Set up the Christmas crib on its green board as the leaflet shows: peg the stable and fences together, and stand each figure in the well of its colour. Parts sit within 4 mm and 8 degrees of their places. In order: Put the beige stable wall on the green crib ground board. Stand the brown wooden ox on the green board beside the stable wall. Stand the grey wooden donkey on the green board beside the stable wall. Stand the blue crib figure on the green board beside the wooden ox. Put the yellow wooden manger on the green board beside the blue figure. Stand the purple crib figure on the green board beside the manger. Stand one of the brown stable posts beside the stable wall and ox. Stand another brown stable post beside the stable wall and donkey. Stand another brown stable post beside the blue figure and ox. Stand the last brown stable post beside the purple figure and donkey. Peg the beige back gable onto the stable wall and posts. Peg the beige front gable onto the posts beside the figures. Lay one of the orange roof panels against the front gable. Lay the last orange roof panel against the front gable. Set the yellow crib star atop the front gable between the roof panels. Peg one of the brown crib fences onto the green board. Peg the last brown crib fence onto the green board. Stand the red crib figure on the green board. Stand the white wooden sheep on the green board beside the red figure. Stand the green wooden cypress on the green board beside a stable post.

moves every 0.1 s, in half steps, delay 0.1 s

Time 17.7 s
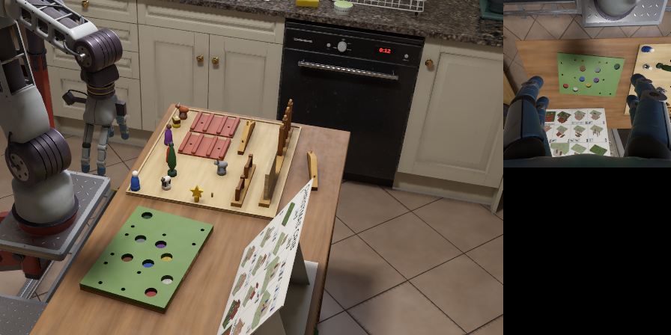C536 R430731585500600499521501598126t518426647i518574647m482574647r482426647e355665643

hold
B500501503
B500502511
B500504524
B500506536
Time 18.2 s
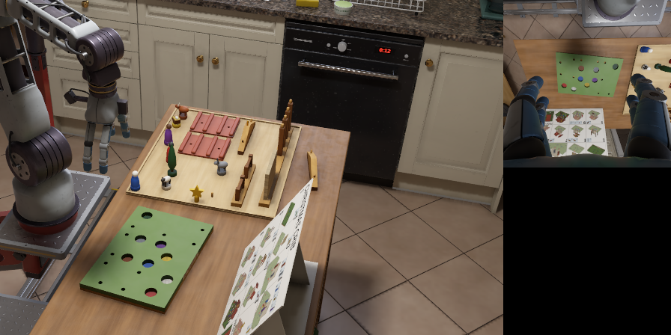C536 R432731589500600499518501598126t518426647i518574647m482574647r482426647e355665645

B500508548
B501510558
B501512567
B502513573
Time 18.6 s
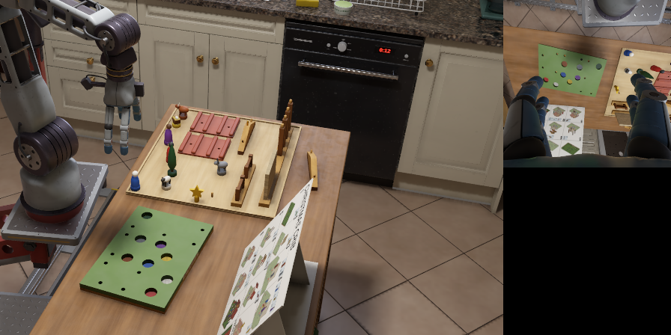C536 R439731613500600499503501600126t518426647i518574647m482574647r482426647e355665656

B503514579
B503514583
B504515585
B506514584
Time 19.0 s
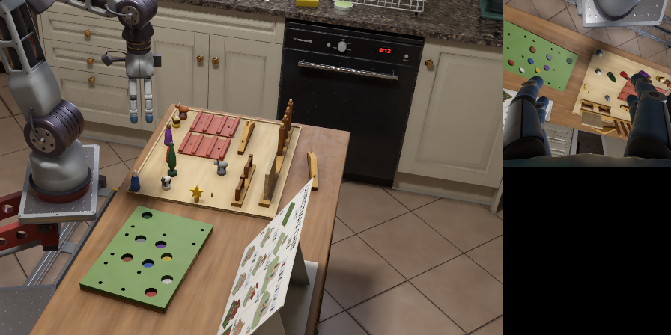C536 R444731649501600499480501598126t518426647i518574647m482574647r482426647e352665672

B506514582
B506513579
B506511573
B506509565
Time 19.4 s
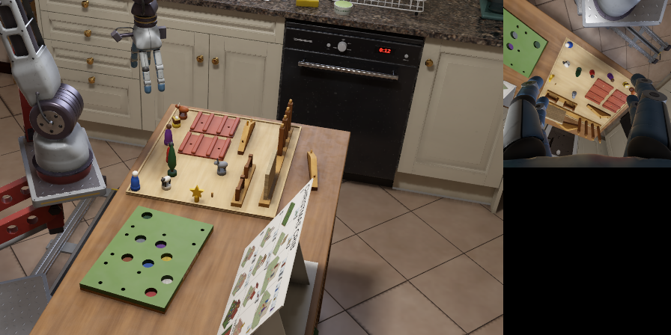C536 R443731685501600499459501591126t518426647i518574647m482574647r482426647e348665687

B506507556
B505506546
B504505535
B503503523
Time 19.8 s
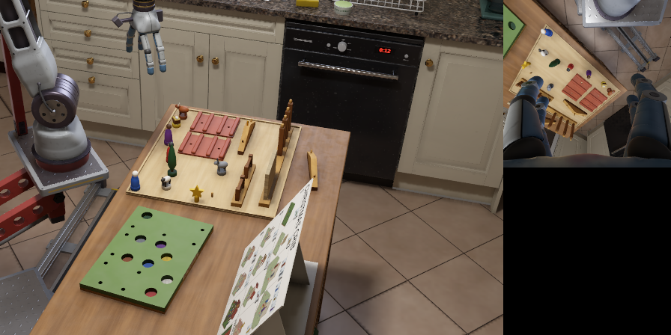C536 R438731706501600499447501585126t518426647i518574647m482574647r482426647e344665695

B501501511
hold
hold
hold
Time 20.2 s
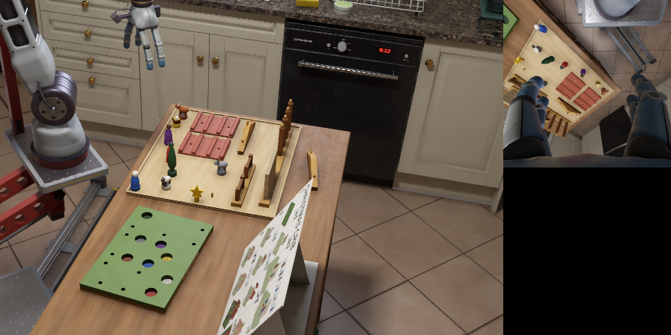C536 R437731709501600499445501584126t518426647i518574647m482574647r482426647e343665696

hold
R507494497500502500500t500503500i500497500m500497500r500503500
R517486492500506500500t500506500i500494500m500494500r500506500
R543484479500516500500t500509500i500491500m500491500r500509500
R567488466500528500500t500511500i500490500m500490500r500510500
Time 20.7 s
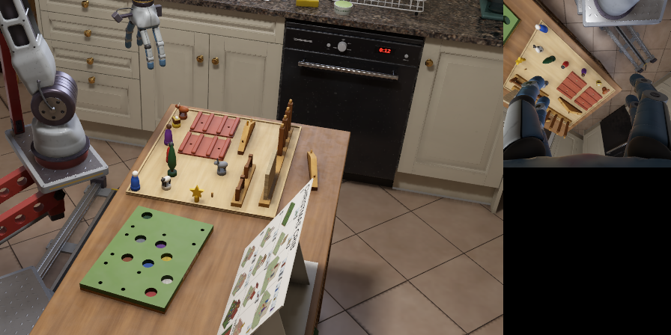C536 R439729707501600500447501585123t518431647i518569647m482569647r482431647e346664697

R600494451500546500500t500509500i500489500m500489500r500511500
R618498441500564500500t500507500i500489500m500489500r500511500
R629504433500578500500t500505500i500489500m500489500r500511500
R628506432498588499500t500505500i500489500m500489500r500511500
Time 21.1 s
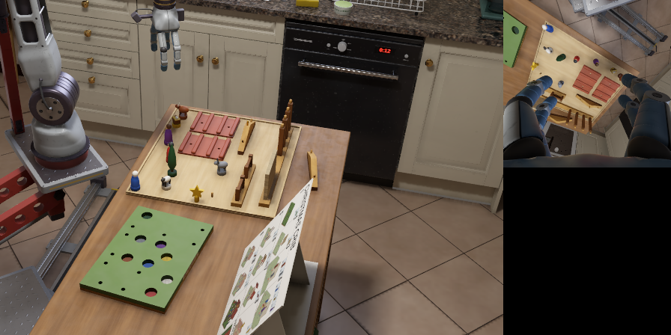C536 R459728697500600500480500598098t518442647i518556647m482556647r482444647e368661700

R625512433498594499500t500506500i500489500m500489500r500511500
R620516437498596499500t500507500i500489500m500489500r500511500
R615520438498596499500t500508500i500489500m500489500r500511500
R612526442498594499500t500509500i500489500m500489500r500511500
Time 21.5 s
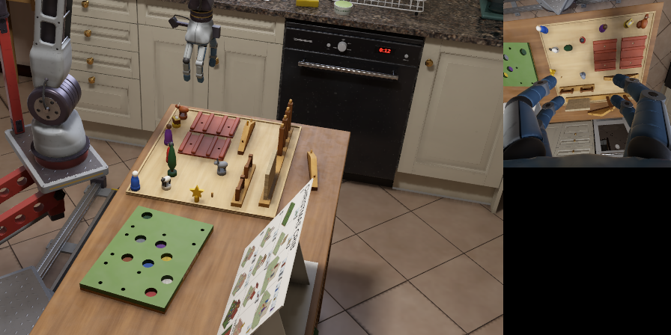C536 R484730684500600500544500590078t518449647i518543647m482543647r482457647e394663697

R611534441499594497500t500509500i500488500m500488500r500512500
R611544441499594497500t500509500i500488500m500488500r500512500
R611558441498592499500t500509500i500488500m500488500r500512500
R608572442498588499500t500509500i500494500m500494500r500506500
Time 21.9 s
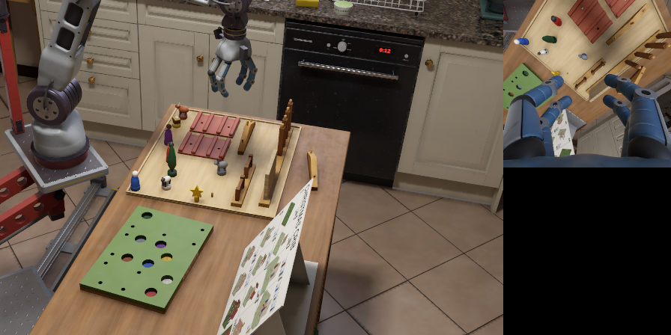C536 R506738671500600500590500545054t518460647i518530647m482530647r482470647e417671690

R599590448499576497500t500510500i500494500m500494500r500506500
R586604454499564497500t500511500
R568622464501550498500i500498499m500498499r500502499
R549626473501536498500t500508498i500487496m500487496r500513496
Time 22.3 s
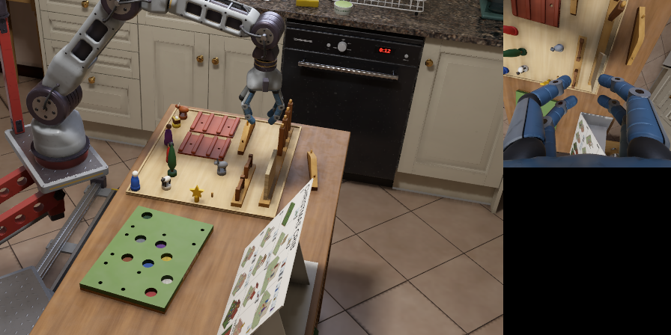C536 R525757661500600499600500495035t518473647i518523647m482523647r482477647e436684684

R527608486499522497500t500502500i500499500m500499500r500501500
R512582496498512499500t500503499i500497499m500497499r500503499
R503550499498506499500t500501501i500505502m500505502r500495502
R503530499t500501500
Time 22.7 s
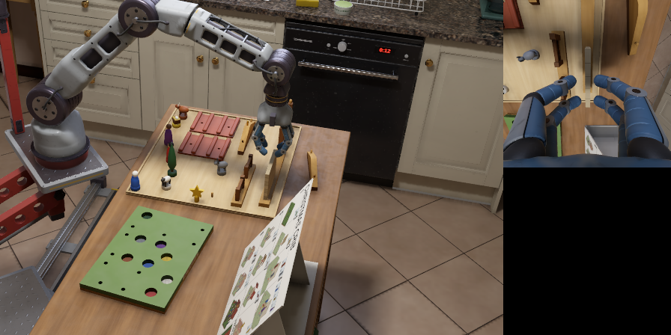C536 R531777658500600500598499480026t518477646i518519646m482519646r482481646e443690682

R500510500i500503501m500503501r500497501
hold
hold
R500500500500502500500
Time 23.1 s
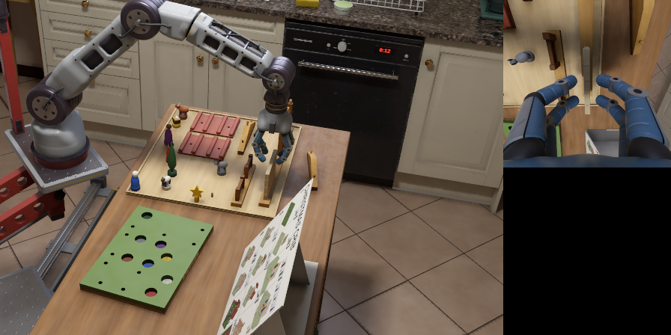C536 R531779658501600499598499480028t518478646i518522647m482522647r482478647e443690682

hold
hold
hold
R499518497t500503500i500496500m500496500r500504500
R499538497t500505500i500495500m500495500r500505500
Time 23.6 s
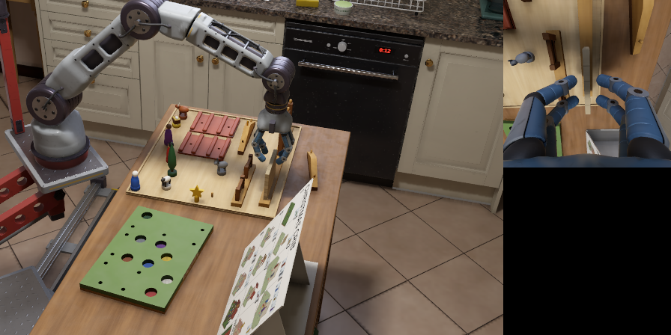C536 R531779658501600499598499479028t518478646i518522647m482522647r482478647e443690682

R499546497i500495500m500495500r500505500
R498538499t500505500i500495500m500495500r500505500
R498522499t500505500i500495500m500495500r500505500
Ri500495500m500495500r500505500
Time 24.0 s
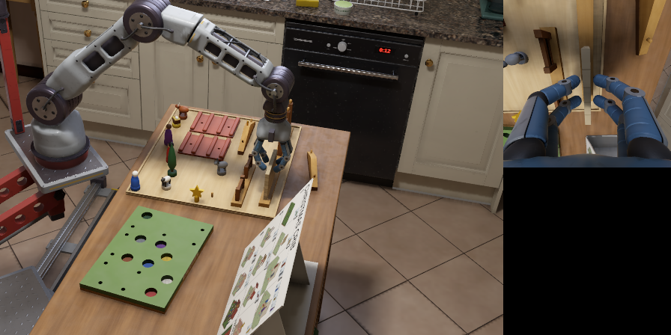C536 R531787657501600499598499479016t518484646i518516647m482516647r482484647e445692681

Rt500505500i500494500m500494500r500506500
Rt500505500i500494500m500494500r500506500
Rt500502500i500497500m500499500r500501500
Rt500507496i500487494m500487494r500512494
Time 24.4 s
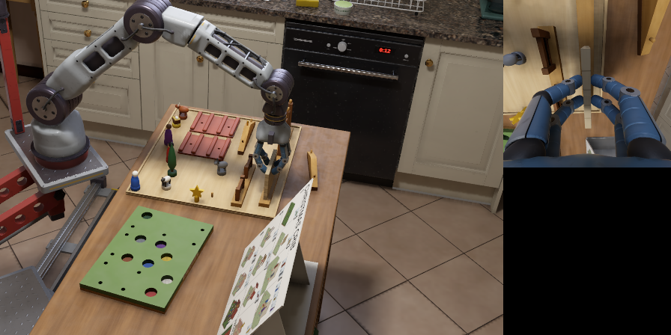C536 R531788657501600499598499479007t518488647i518512647m482512647r482488647e445692681

Rt500515492i500476487m500476487r500524487
R500498500t500522488i500468480m500468480r500532480
R500490500t500521489i500470482r500531482
R500476500m500470482
R496450495
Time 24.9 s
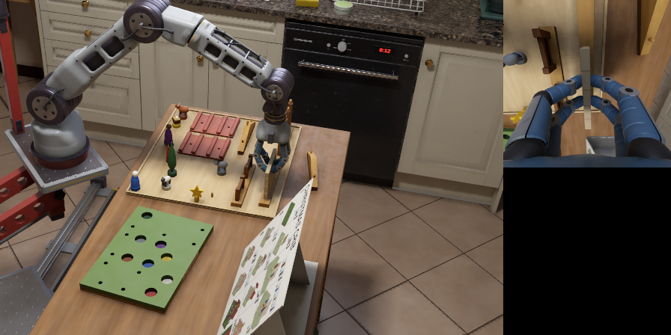C536 R530786657501600499598499479005t518489646i518510646m482510646r482490646e444691681

R484426488
R449420464
R416432442500502500500
R392456423
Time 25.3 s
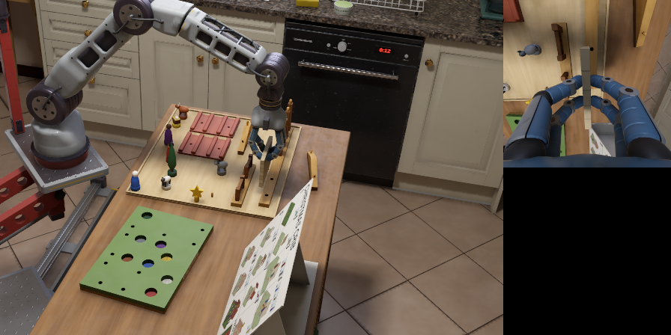C536 R521772651501600499598499478005t518489646i518510646m482510646r482490646e434683680

R387478417500504500500
R381494414
R381498414499504502500
R380500416499504502500
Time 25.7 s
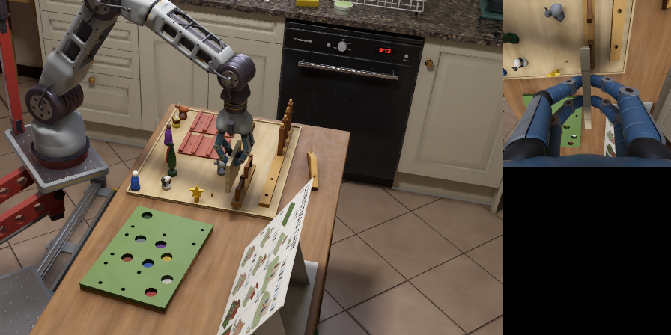C536 R498769634501600499597498476005t518489646i518510646m482510646r482490646e418674676

R380498416499506502500
R380498416
R383498415499504502500
R383500415499506502500
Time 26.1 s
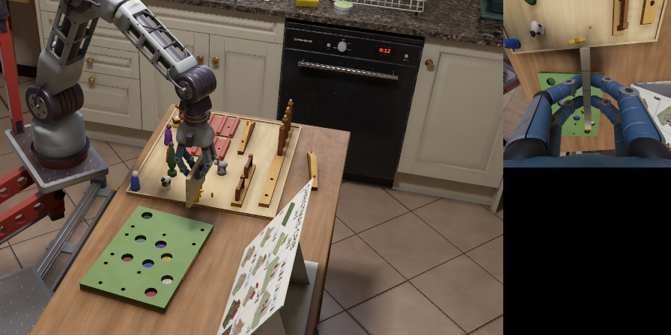C536 R473769617501600499596499473005t518489646i518510646m482510646r482490646e405670673

R381500414
R381502414500504500500
R382508417500504500500
R387524420499504502500
